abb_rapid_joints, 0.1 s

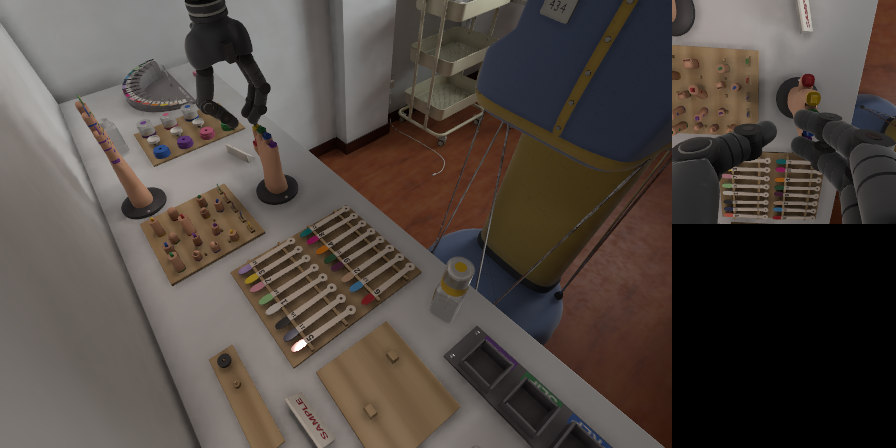R joints 127 44 -125 112 -75 21 -33, 703 -300 1001, -2 -2 -100, -100 -9 2, 15, tips 0 -19 175, 15 19 177, -15 19 177. Torso joints 614. Base. Camera 853 331 1365, -32 -58 -75, -85 53 -5
MoveAbsJ [126.5,43.8,-124.5,112.1,-75.1,21.2,-32.6], vmax, fine, tool0;
g_MoveTo 15.4;
Set_thumb [0.0,-19.1,175.4];
Set_index [15.2,19.0,177.4];
Set_middle [-15.2,18.6,177.0];
Set_torso [614.4];
Set_base [0.0,0.0,0.0];

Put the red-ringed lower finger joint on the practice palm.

MoveAbsJ [123.5,39.6,-126.1,105.4,-74.3,20.5,-38.8], vmax, fine, tool0;
g_MoveTo 21.7;
Set_thumb [0.0,-23.1,176.5];
Set_index [15.2,21.3,178.4];
Set_middle [-15.2,21.4,178.1];
